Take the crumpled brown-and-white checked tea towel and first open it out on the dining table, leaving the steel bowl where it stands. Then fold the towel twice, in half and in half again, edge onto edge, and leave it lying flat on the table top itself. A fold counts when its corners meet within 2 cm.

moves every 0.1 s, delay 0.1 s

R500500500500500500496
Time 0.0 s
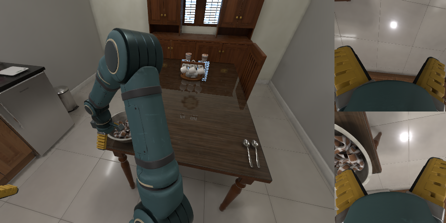C540 R430633362500600500477500403087e480527325 L375619282500600500477500403087e421534222 E423540

R500500507500504500500
R501501517500510500491
R501502525500515500500
R501502527500516500491
R501501529500517500500
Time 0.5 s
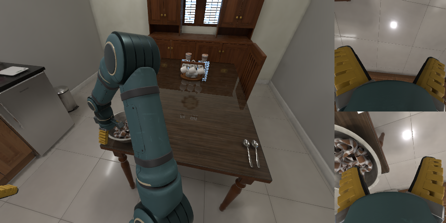C540 R430634371500600500459500409074e478529328 L375619282500600500477500403087e421534222 E423540

R501502529500517500495
R501502529500517500500
R500502528500517500494
R501501528501517500500
R501501529501517500494
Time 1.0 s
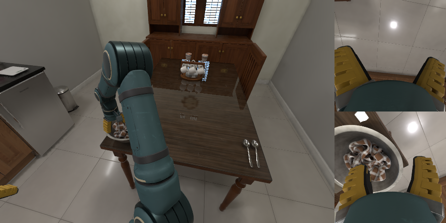C540 R431635386500600500432500426065e473534334 L375618282500600500477500403087e421534222 E423540

R501501529500517500500
R501502529500517500494
R501502528500517500500
R501502528501517500494
R501501528501516500500
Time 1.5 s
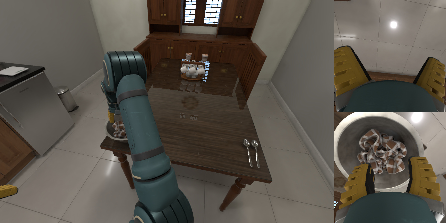C540 R432636402501600500413500451051e469542340 L375618282500600500477500403087e421534222 E423540

R500501527500516501500
R501501520500512501500
hold
hold
hold
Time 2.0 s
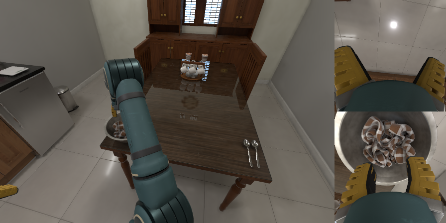C540 R432636409500600500406500466051e467547344 L375618282500600500477500403087e421534222 E423540

hold
R499517503
R499534505
R499546506
R499549506
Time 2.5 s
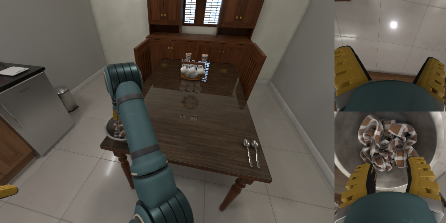C540 R432648411500600500406500466051e464553348 L375619282500600500477500403087e421534222 E423540

R500547504
R500540503501501500500
R500535501
R500533500
R500533500
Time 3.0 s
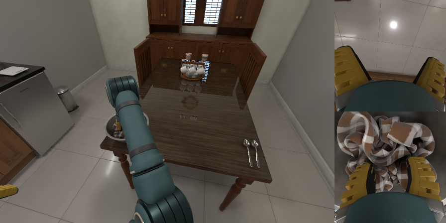C540 R432669412500600500406500467051e460567354 L375618282500600500477500403087e421534222 E423540

R500530500
R500518500
hold
R500501499
R500501499500500500490
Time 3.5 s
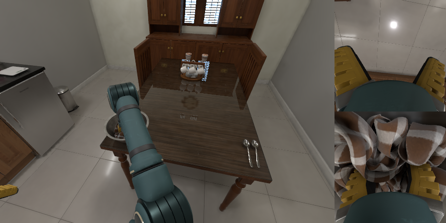C540 R432677413500600500406500467051e459572356 L375618282500600500477500403087e421534222 E423540

R500501500500500500490
R500501500500500500490
hold
hold
R500501500499500500490
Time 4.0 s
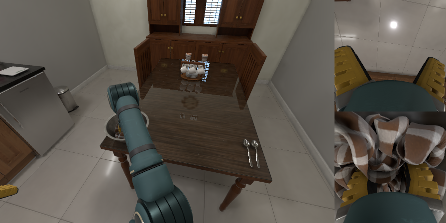C540 R432678412500600500406500467044e459572356 L375619282500600500477500403087e421534222 E423540

R500501500500500500490
R500501500500500500490
hold
R500500500500500500490
R500500500500500500490
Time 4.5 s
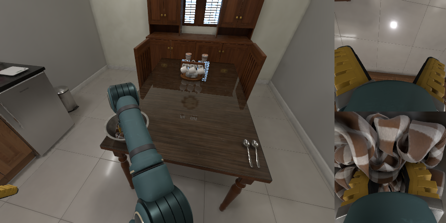C540 R432678412500600500406500467036e459572356 L375619282500600500477500403087e421534222 E423540

R500501500500500500490
R500501500500500500490
R500501500500500500490
R500500500500500500490
R500500500500500500490
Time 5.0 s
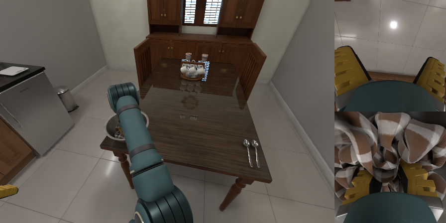C540 R432678412500600500406500467015e459572356 L375618282500600500477500403087e421534222 E423540

R500500500500500500494
R500501500500500500494
hold
hold
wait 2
R500500501500500500490
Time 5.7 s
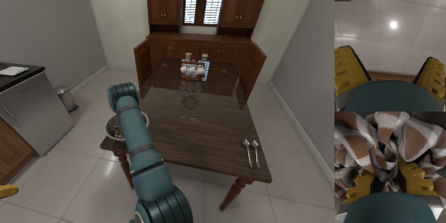C540 R432678412500600500406500467007e459572356 L375618282500600500477500403087e421534222 E423540

hold
R500501500
hold
hold
R500485500501500500500
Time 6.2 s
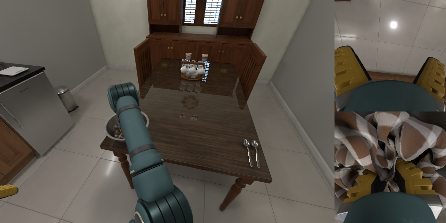C540 R432678412500600500406500467004e459572356 L375618282500600500477500403087e421534222 E423540

R500468500502500501500
R500453500503500501500
R500448500503500501500
R499447501504500502500
R499447500503499502500
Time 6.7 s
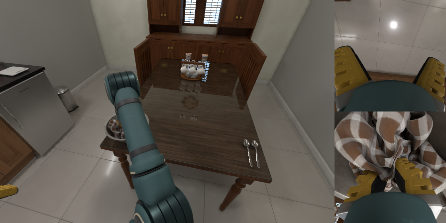C540 R432658412498600505406500467004e462559351 L375618282500600500477500403087e421534222 E423540

R500446500503500501500
R500446500503500501500
R500447500503500502500
R500448499503500502500
R499448498503500501500
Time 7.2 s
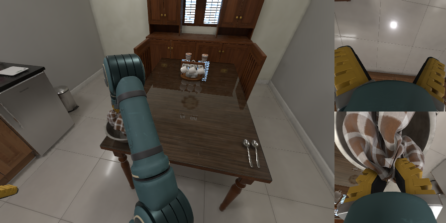C540 R432629412495599511406498467004e469543341 L375619282500600500477500403087e421534222 E423540

R498445498504500501500
R498446497504500502500
R498448496503500502500
R498448496503500502500
R497446495504500502500
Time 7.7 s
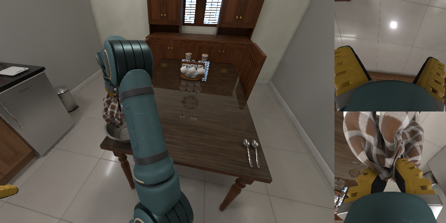C540 R431598410491598518406498467004e476531330 L375619282500600500477500403087e421534222 E423540

R496447494504500502500
R496446493504500502500
R496449493503500502500
R495448492503499502500
R492449489503498502500
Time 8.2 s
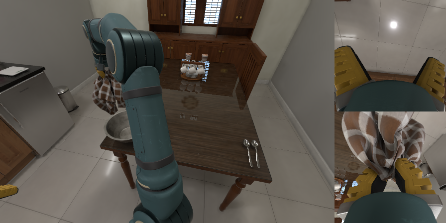C540 R429572407488596524406497466004e480526325 L375619282500600500477500403087e421534222 E423540

R489451485504497502500
R483456480504495502500
R478460475503492502500
R472468469503489501500
R469475466503488500500
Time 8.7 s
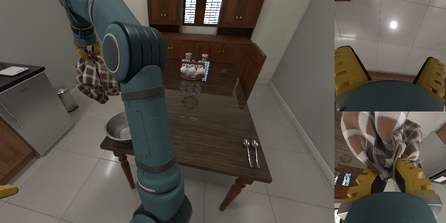C540 R418547395481594529411496455004e481523319 L375618282500600500477500403087e421534222 E423540

R465482463502486500500
R465487463502486499500
R464489462502485499500
R464490463501485500500
R468491467501487500500
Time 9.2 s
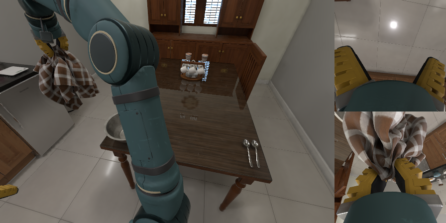C540 R401540377475593527424499435003e478522316 L375619282500600500477500403087e421534222 E423540

R474493473501489500500
R485496484
R495498494500498500500
hold
hold
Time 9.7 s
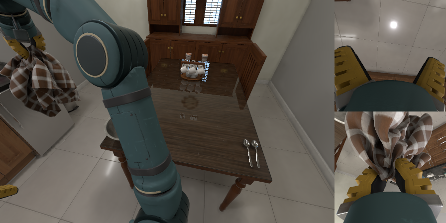C540 R392537368472593525433500426003e473522315 L375619282500600500477500403087e421534222 E423540

hold
hold
hold
hold
hold
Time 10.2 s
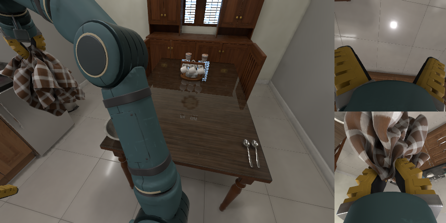C540 R392537368472593525433500426003e473522315 L375618282500600500477500403087e421534222 E423540

R500500500
hold
hold
hold
hold
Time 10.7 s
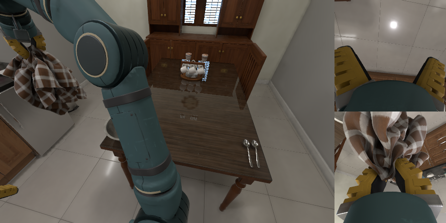C540 R392537368472593525433500426003e473522315 L375619282500600500477500403087e421534222 E423540

hold
hold
hold
hold
hold
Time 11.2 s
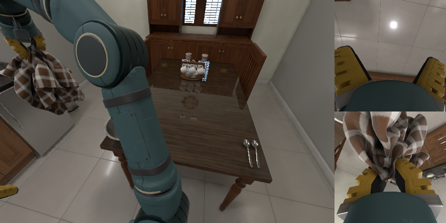C540 R392537368472593525433500426003e473522315 L375619282500600500477500403087e421534222 E423540

hold
hold
hold
hold
hold
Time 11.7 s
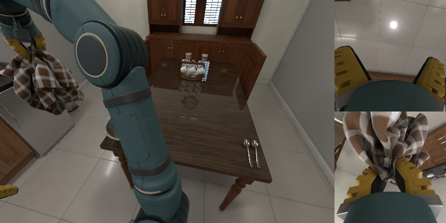C540 R392537368472593525433500426003e473522315 L375619282500600500477500403087e421534222 E423540

hold
hold
hold
hold
hold
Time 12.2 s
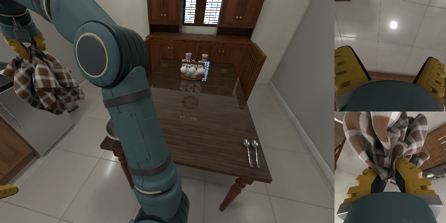C540 R392537368472593525433500426003e473522315 L375619282500600500477500403087e421534222 E423540

hold
hold
hold
hold
hold
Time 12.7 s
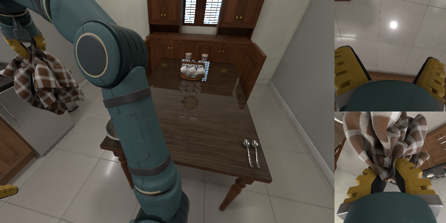C540 R392537368472593525433500426003e473522315 L375619282500600500477500403087e421534222 E423540

hold
hold
hold
hold
hold
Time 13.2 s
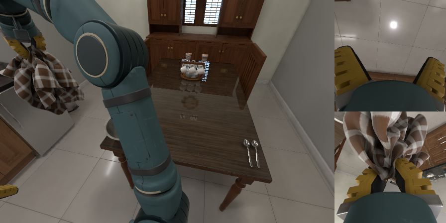C540 R392537368472593525433500426003e473522315 L375619282500600500477500403087e421534222 E423540

hold
hold
hold
hold
L500499501501501500500
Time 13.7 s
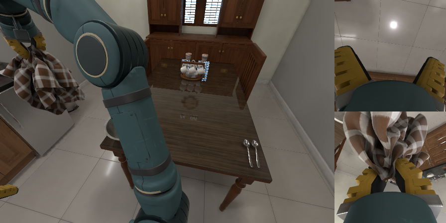C540 R392537368472593525433500426003e473522315 L375619282500600500477500403087e421534222 E423540

L502492504504505502500
L504485507507510504500
L505480509509513506500
L505479509509513506497
L505478510510514506500
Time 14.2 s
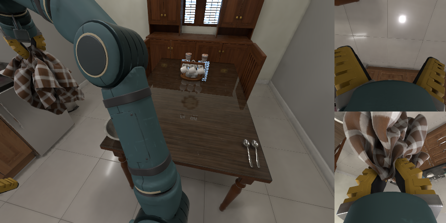C540 R392537368472593525433500426003e473522315 L376612286495599511462508408087e423531218 E423540

L505479510510514506495
L506479510510514506500
L506478510510514506500
L505479510510513506500
L505479510510514506500
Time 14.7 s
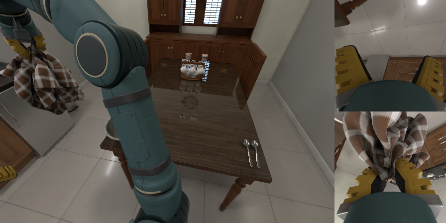C540 R392537368472593525433500426003e473522315 L379600291489594531438518423082e426526209 E423540

L505478510510514506500
L505478510510514506496
L505479510510514506500
L506479510510514506495
L506478510510514506500
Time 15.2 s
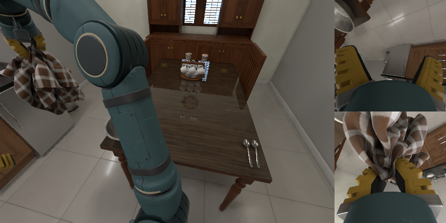C540 R392537368472593525433500426003e473522315 L382588297490585553417523449078e426525199 E423540

L506478510511514506500
L505479510511514505500
L505479510510514505497
L505479510510514506500
L506478511510514506500
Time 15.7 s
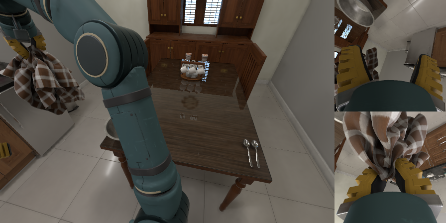C540 R392537368472593525433500426003e473522315 L385577302497574568406521473076e424526194 E423540

L506478510510514506500
L506478510510514506497
L505479510511514506500
L505478511511515506500
L505479510510514506500
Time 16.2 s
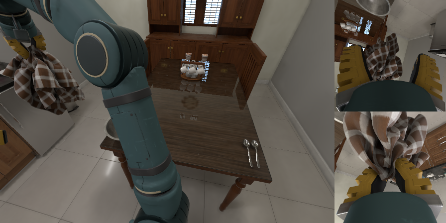C540 R392537368472593525433500426003e473522315 L389564308510558580401511505074e416531190 E423540

L506479510510514506497
L506479509510513505500
L505482508509512504500
L502489505505507503500
hold
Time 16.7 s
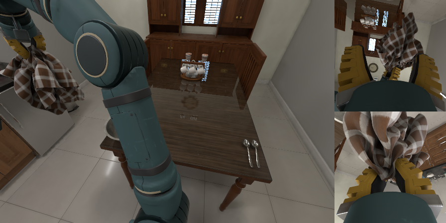C540 R392537368472593525433500426003e473522315 L391555312523547585404500526072e409537191 E423540

hold
hold
hold
hold
hold
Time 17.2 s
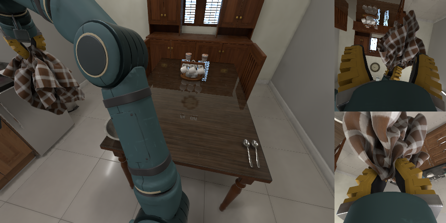C540 R392537368472593525433500426003e473522315 L391555312523547585404500526072e409537191 E423540

hold
hold
hold
hold
hold
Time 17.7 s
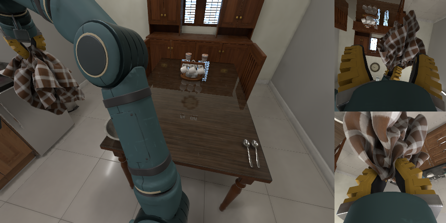C540 R392537368472593525433500426003e473522315 L391555312523547585404500526072e409537191 E423540

hold
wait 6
R502499498501496499500 L498509503504501499500
R504497496502492498500 L496518505508502498500
R505497495503491497500 L494524506510502496500
R505497494502491497500 L494522506510502496500
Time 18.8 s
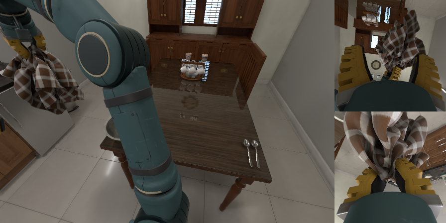C540 R393536367472593525438502421003e475521315 L390560313526540588404500528072e403543190 E423540

R506497494502492497500 L495522506510501497500
R506497495502492498500 L495521506509501497500
R506496494502491498500 L495522506509502497500
R505496495502491497500 L495522506510502497500
R505497495502491497500 L495523506510501497500
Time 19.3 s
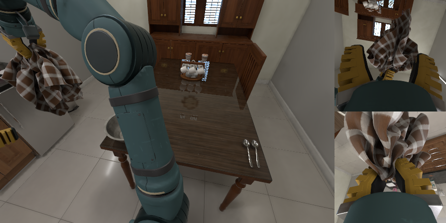C540 R396535365472593524450507414003e478521314 L388570317530525592405501531072e393557190 E423540

R505497495502492498500 L495522505510501497500
R506497494502492498500 L495521506510501497500
R506497494502491497500 L495521506509501497500
R505497495502491497500 L494522506509502497500
R505497495502491497500 L495522506510502497500
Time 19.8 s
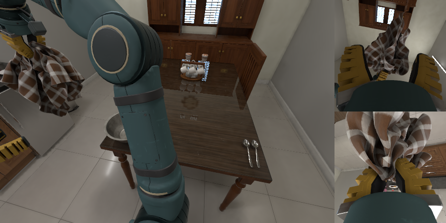C540 R399534362473594523465513407003e481520313 L385582320533506594406501533072e384580191 E423540

R506497495502491497500 L495523506510502497500
R506497495502492498500 L495522506510501497500
R506497495502492498500 L495521506509501497500
R505497495502492498500 L496521505509501497500
R503498497502495498500 L497513503
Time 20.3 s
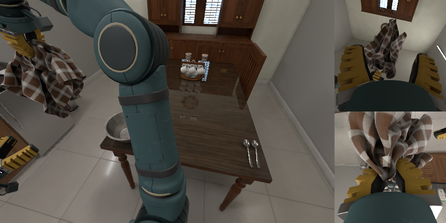C540 R402532359474594522481518404003e484519312 L382594323536488593407500536072e381606195 E423540

L499505501502501499500
hold
hold
hold
hold
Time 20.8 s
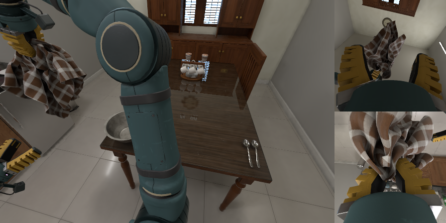C540 R402532358475594523485520403003e484519312 L382597324536482591407500537072e382613197 E423540

hold
hold
hold
hold
hold
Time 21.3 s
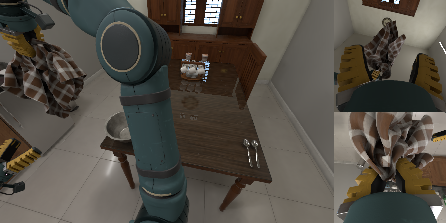C540 R402532358475594523485520403003e484519312 L382597324536483591407500537072e382613197 E423540

hold
hold
hold
hold
hold
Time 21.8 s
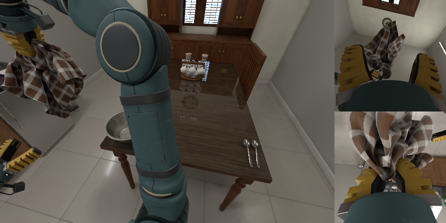C540 R402532358475594523485520403003e484519312 L382597324536483591407500537072e382613197 E423540

hold
hold
hold
hold
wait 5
L506498512500500500493
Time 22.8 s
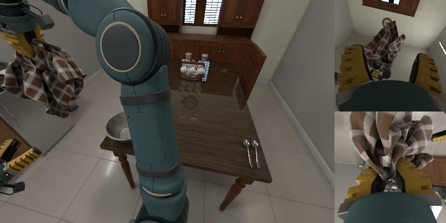C540 R402532358475594523485520403003e484519312 L382597324536483591407500537072e382613197 E423540

L513497525501500500485
L519497536502500500500
L521497540502500499483
L520496539
L519496537501499499500
